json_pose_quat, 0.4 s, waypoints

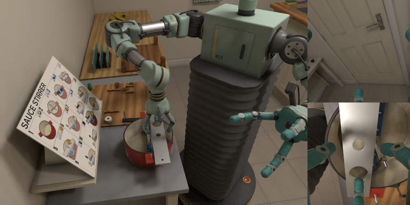R 436 -103 138, 1 0 -100, 31 -95 0, 75, tips 0 -47 147, 39 22 147, -39 22 147. L 518 287 394, 94 -34 -7, -33 -94 7, 142, tips 0 82 147, 71 -41 147, -71 -41 147. Base. Camera 926 350 788, -57 -54 -62, -67 74 -3
{"right": {"position": [0.436, -0.103, 0.138], "rotation": [0.000, -0.987, -0.159, -0.004], "gripper": 0.075, "thumb": [0.000, -0.047, 0.147], "index": [0.039, 0.022, 0.147], "middle": [-0.039, 0.022, 0.147]}, "left": {"position": [0.518, 0.287, 0.394], "rotation": [0.142, 0.725, -0.099, 0.666], "gripper": 0.142, "thumb": [0.000, 0.082, 0.147], "index": [0.071, -0.041, 0.147], "middle": [-0.071, -0.041, 0.147]}, "base": [0.000, 0.000, 0.000]}

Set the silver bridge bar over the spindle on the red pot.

{"right": {"position": [0.436, -0.102, 0.135], "rotation": [-0.002, -0.987, -0.158, -0.005], "gripper": 0.059, "thumb": [0.000, -0.042, 0.146], "index": [0.033, 0.019, 0.146], "middle": [-0.033, 0.019, 0.146]}}
